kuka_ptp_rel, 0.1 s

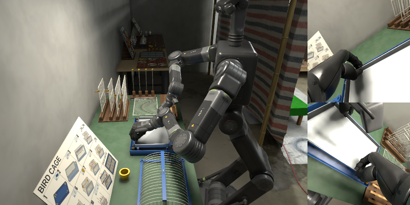R joints 75 19 -108 116 -136 80 -87, 318 -6 53, -25 -11 -96, 94 21 -27, 0, tips 15 40 124, 23 52 124, 6 53 125, -10 43 56, -22 42 51. L joints 31 45 -69 116 -13 -77 91, 449 193 51, 35 3 -94, -90 -25 -35, 0, tips 15 -41 123, 24 -52 125, 6 -53 125, -10 -43 56, -22 -42 51. Torso joints 378. Base. Camera 90 1126 752, 24 -87 -44, -97 -25 -2

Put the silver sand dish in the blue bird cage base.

R: PTP_REL {A1 -0.45, A2 -0.13, A3 -0.36, A4 -0.50, A5 -0.55, A6 -0.38, A7 0.06}
L: PTP_REL {A1 -0.37, A2 -0.23, A3 -0.11, A4 -0.62, A5 -0.54, A6 0.44, A7 0.32}
